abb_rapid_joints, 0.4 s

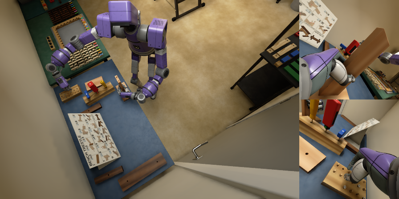R joints 55 64 -22 58 99 -74 -70, 483 -503 905, 0 0 -100, 71 71 0, 7, tips 15 31 124, 15 62 126, 6 43 74, -10 40 66. L joints 40 13 -28 80 106 -74 -10, 376 -69 915, -69 -70 -16, -69 71 -12, 13, tips 15 -24 124, 21 -52 126, 4 -51 125, -13 -49 119. Torso joints 460. Base. Camera 864 396 2111, -34 -15 -93, -25 97 -6
T_ROB_R: MoveAbsJ [54.7,63.8,-21.8,58.3,98.9,-74.1,-69.6], vmax, fine, tool0;
T_ROB_R: g_MoveTo 6.6;
T_ROB_R: Set_thumb [15.4,31.1,123.9];
T_ROB_R: Set_index [15.4,62.0,125.6];
T_ROB_R: Set_middle [6.4,43.5,74.1];
T_ROB_R: Set_ring [-9.9,40.4,66.0];
T_ROB_L: MoveAbsJ [40.3,13.3,-27.7,80.5,106.1,-73.7,-9.7], vmax, fine, tool0;
T_ROB_L: g_MoveTo 13.2;
T_ROB_L: Set_thumb [15.1,-23.6,124.5];
T_ROB_L: Set_index [21.2,-52.2,126.2];
T_ROB_L: Set_middle [4.0,-51.3,125.0];
T_ROB_L: Set_ring [-12.7,-49.3,118.9];
Set_torso [460.1];
Set_base [0.0,0.0,0.0];

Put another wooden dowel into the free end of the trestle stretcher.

T_ROB_R: MoveAbsJ [53.9,63.3,-21.7,57.9,98.9,-73.3,-70.3], vmax, fine, tool0;
T_ROB_R: g_MoveTo 6.7;
T_ROB_R: Set_index [15.4,61.8,125.2];
T_ROB_R: Set_middle [6.3,43.3,74.6];
T_ROB_R: Set_ring [-9.9,40.4,66.1];
T_ROB_L: MoveAbsJ [40.3,13.2,-27.7,80.1,106.0,-73.8,-10.2], vmax, fine, tool0;
T_ROB_L: g_MoveTo 0.2;
T_ROB_L: Set_thumb [18.4,-77.3,95.5];
T_ROB_L: Set_index [17.2,-15.9,103.1];
T_ROB_L: Set_middle [4.8,-41.4,119.8];
T_ROB_L: Set_ring [-11.4,-43.7,116.0];
